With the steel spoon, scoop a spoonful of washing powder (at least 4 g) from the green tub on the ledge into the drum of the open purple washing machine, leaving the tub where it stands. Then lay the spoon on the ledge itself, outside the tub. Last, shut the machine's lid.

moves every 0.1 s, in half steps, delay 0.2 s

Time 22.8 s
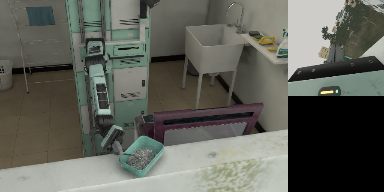C534 R482724474540496408449582475001e441691604

hold
R502510501497498497500
R502524499493496496500
R502534501490496497500
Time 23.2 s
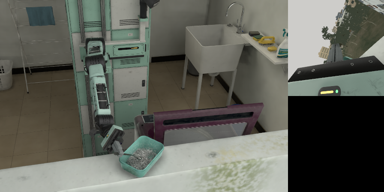C534 R482724474540495409450582474001e441693604

R503528505490498497500
R505526510495498496500
R506522514
R508514521504496501500
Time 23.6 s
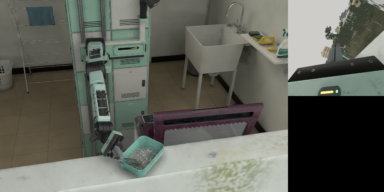C534 R483731474542490410452582468001e441701603

R513508527505492504500
R511502533507492504500
R510500536505492504500
R507498540
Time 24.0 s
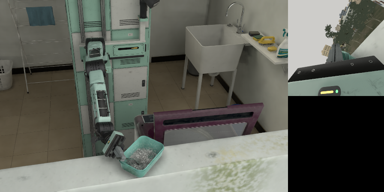C534 R485734478545493411453582469001e441696603

R503498538501498502500e490462505
R501500538502500501500
R501500538
R503500538501498498500
